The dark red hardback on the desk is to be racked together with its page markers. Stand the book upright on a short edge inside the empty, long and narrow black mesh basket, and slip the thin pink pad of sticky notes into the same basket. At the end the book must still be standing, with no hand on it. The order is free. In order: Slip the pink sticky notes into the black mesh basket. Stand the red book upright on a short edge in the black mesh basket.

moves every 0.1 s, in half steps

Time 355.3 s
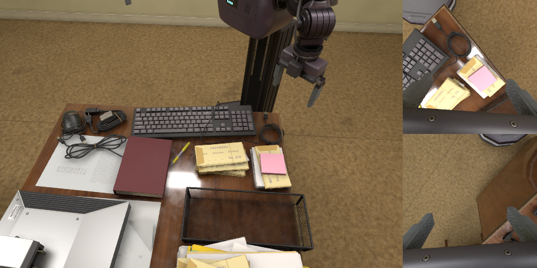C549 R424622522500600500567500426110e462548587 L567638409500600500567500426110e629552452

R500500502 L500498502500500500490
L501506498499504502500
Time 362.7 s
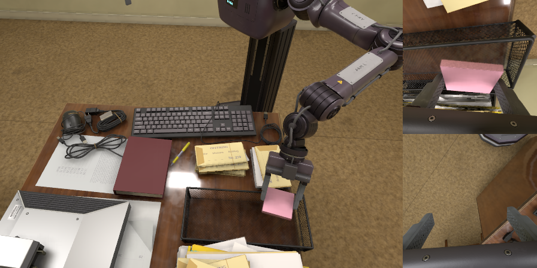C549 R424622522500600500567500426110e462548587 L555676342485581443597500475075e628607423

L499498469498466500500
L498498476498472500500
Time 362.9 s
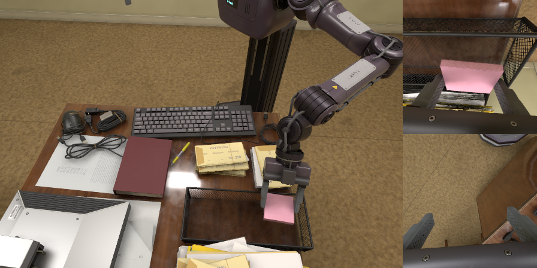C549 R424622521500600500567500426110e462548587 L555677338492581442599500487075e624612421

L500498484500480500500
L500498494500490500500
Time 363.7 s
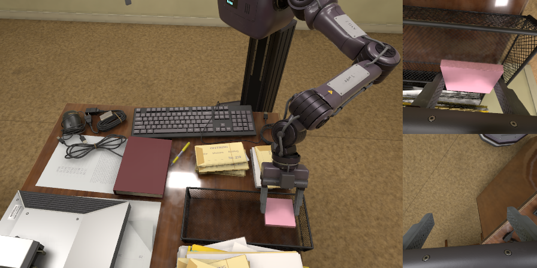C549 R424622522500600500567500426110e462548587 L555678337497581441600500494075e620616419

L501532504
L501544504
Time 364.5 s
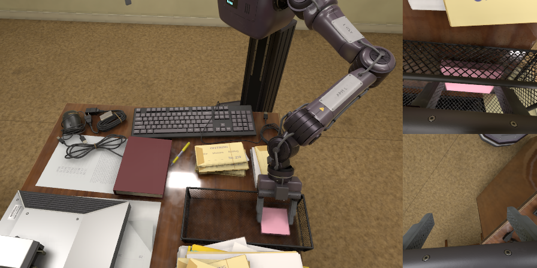C549 R424622522500600500567500426110e462548587 L555693337497581441600500494075e619620419

L500504502500500500513
hold
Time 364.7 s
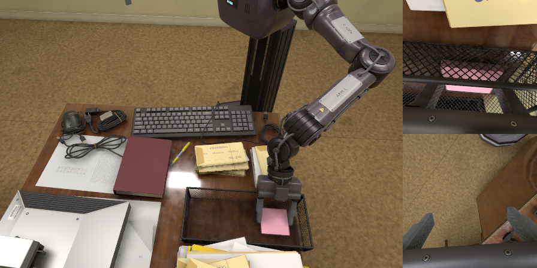C549 R424622522500600500567500426110e462548587 L555693337497581441600500494075e619620419

hold
hold
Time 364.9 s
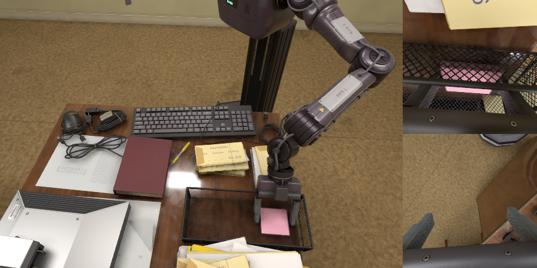C549 R424622522500600500567500426110e462548587 L555694337497581441600500494088e619620419

hold
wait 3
L500476508
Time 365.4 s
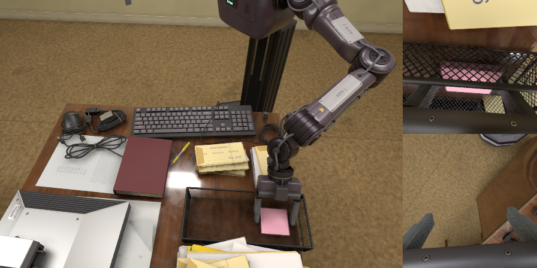C549 R424622522500600500567500426110e462548587 L555694337497581441600500494088e619620419

L501450514
L499420519
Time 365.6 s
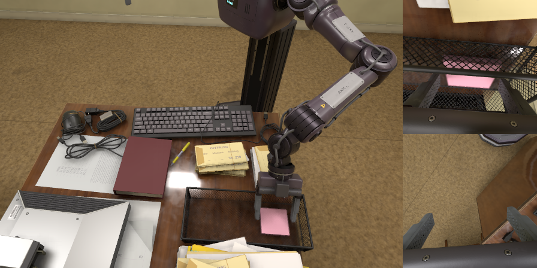C549 R424622521500600500567500426110e462548587 L555689338497581441600500494088e620618419

L494406526498504500460
L480420528490524494460
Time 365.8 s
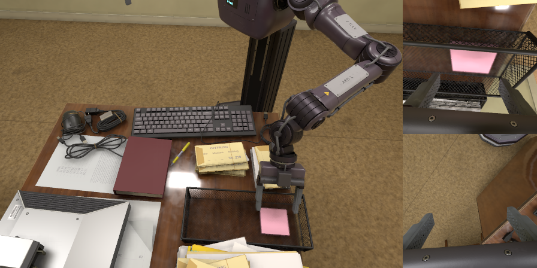C549 R424622522500600500567500426110e462548587 L554679341496580441600500493088e622615420

L463446526484546485460
L450470525479560481500
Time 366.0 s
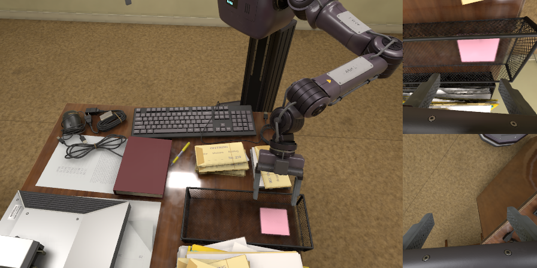C549 R424622522500600500567500426110e462548587 L550673344490577437597494476088e624612421

L444482524474566480500
L440486525472570480460
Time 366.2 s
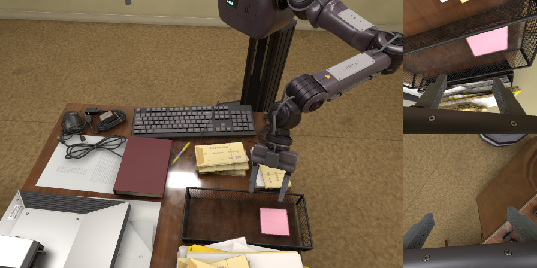C549 R424622522500600500567500426110e462548587 L544671346480572434587483454061e627609422

L437488528472570480460
L437488528472570480460
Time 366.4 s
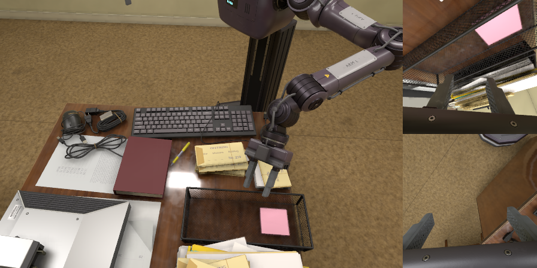C549 R424622522500600500567500426110e462548587 L537670349468568434571471435048e629607424

L437492530472572478460
L439490530472572478460
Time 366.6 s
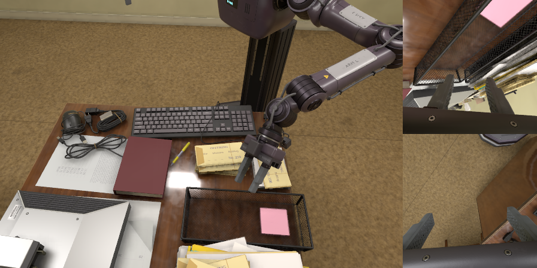C549 R424622522500600500567500426110e462548587 L530669352456564438548459423040e630606424

L440490533472570480460
L440492533474570480500
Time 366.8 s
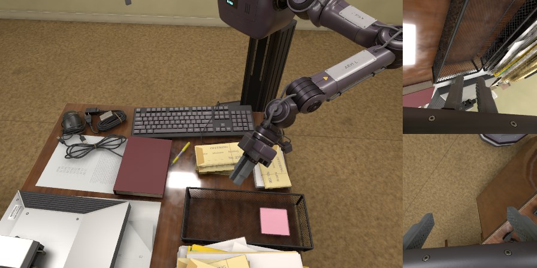C549 R424622522500600500567500426110e462548587 L523668355445562445523447418011e630607424

L440494533474570478500
L440494533472570478500
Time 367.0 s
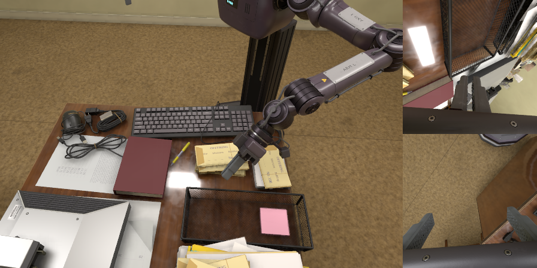C549 R424622522500600500567500426110e462548587 L516668359436562455496439421006e628609423

L443498535472570480500
L445504536472570480500
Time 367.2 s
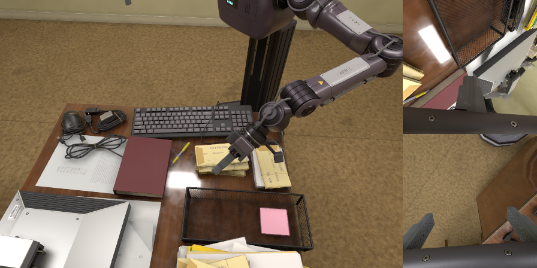C549 R424622522500600500567500426110e462548587 L510668362431563466472432432000e624613421

L445510536474568480500e444530473
L439522538476562479500
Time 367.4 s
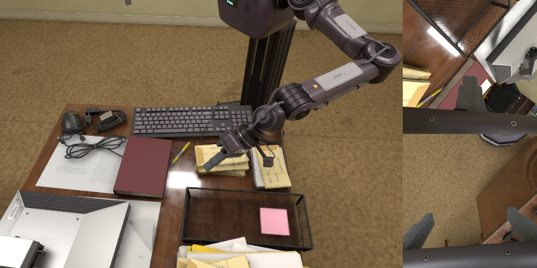C549 R424622522500600500567500426110e462548587 L504669366428566478451430449000e619616418

L434530539477558481500
L434544541477558483500
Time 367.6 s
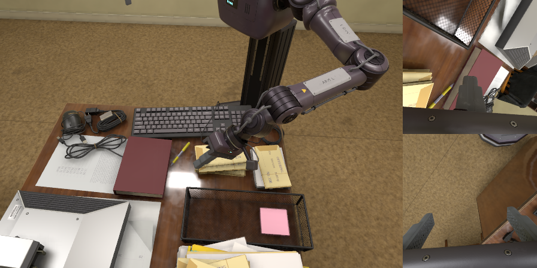C549 R424622522500600500567500426110e462548587 L496673370429570488436430468000e611620415

L439546538478554485500
L452540532482544486500
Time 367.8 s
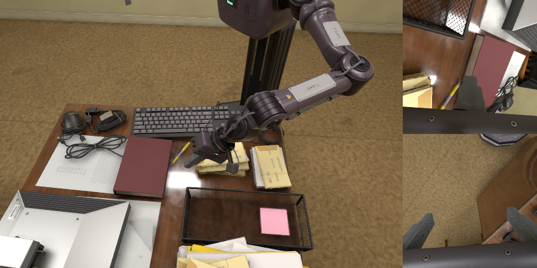C549 R424622522500600500567500426110e462548587 L489678374432573497427432488000e602622413

L467526523487532489500
L484512512493516496500
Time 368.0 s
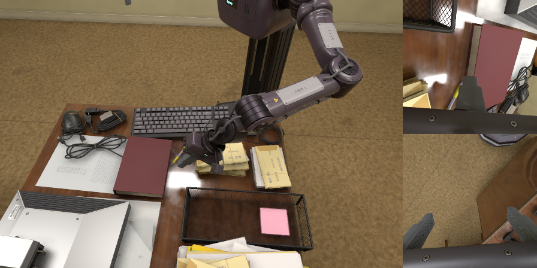C549 R424622522500600500567500426110e462548587 L485681376435576502424435501000e595623412

L497502505498504499500
hold
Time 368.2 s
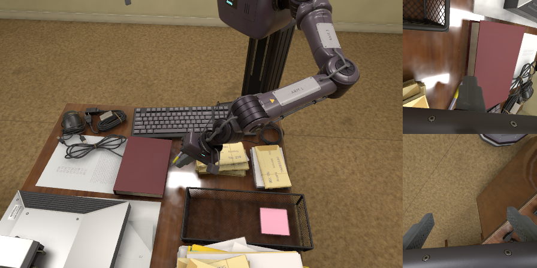C549 R424622522500600500567500426110e462548587 L485682377436577503423436503000e594623412

hold
hold
hold
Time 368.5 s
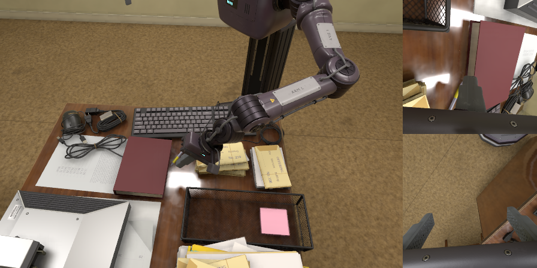C549 R424622522500600500567500426110e462548587 L485682377436577502423436503000e594623412

L493520504
L483540504
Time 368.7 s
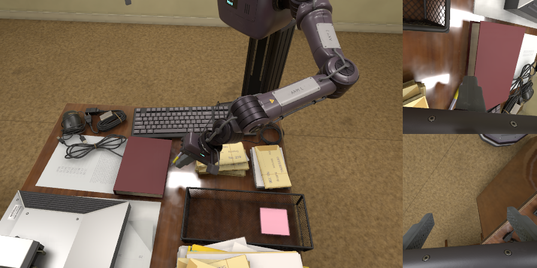C549 R424622522500600500567500426110e462548587 L484684377436577502423436503000e593624412

L479544505
L480536503
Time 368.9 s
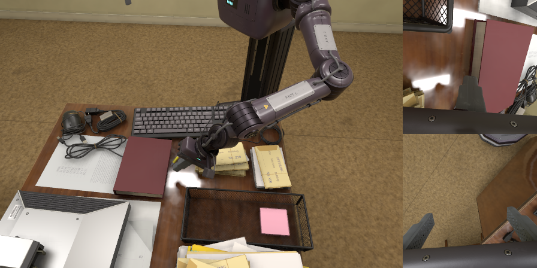C549 R424622522500600500567500426110e462548587 L481689377436577503423436503000e591626412

L484524504
L484510504
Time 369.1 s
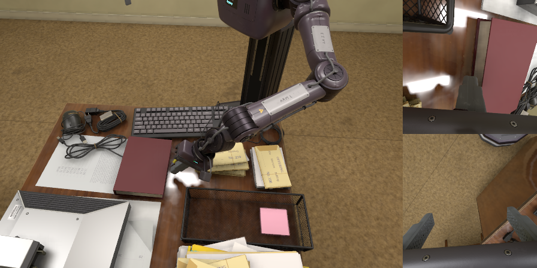C549 R424622522500600500567500426110e462548587 L479692377436577503423436503000e588627413

L486502501
L486498503
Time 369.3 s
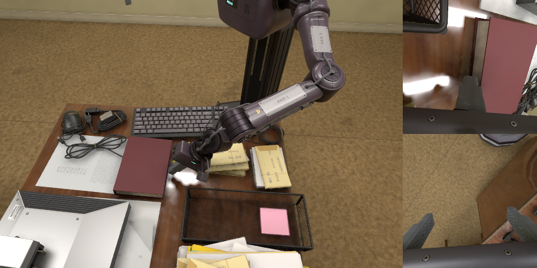C549 R424622522500600500567500426110e462548587 L478693377436577502423436503000e587628413

L490494502
L492492502500500502500
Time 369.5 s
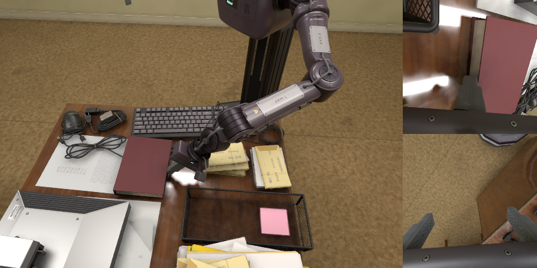C549 R424622522500600500567500426110e462548587 L476692378436577502423436503000e585628413

L492486502500500506500
L490478502500500510500
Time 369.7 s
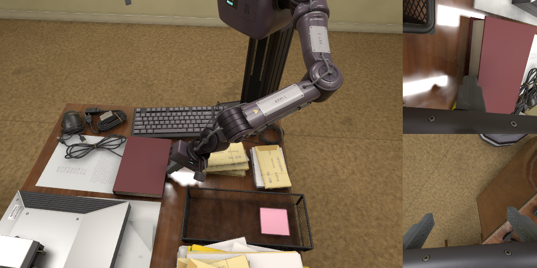C549 R424622522500600500567500426110e462548587 L476691377435576502425434503000e586628413

L490474502502500516500
L490472502501500522524
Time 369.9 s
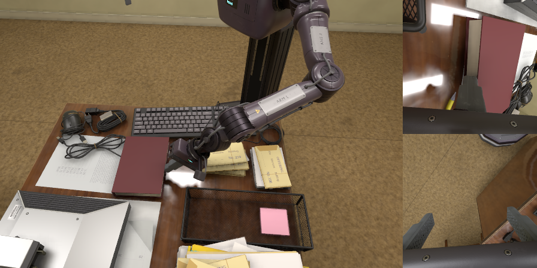C549 R424622522500600500567500426110e462548587 L474689378431572503428431503000e587628413

L494480501499500515500
L499490502
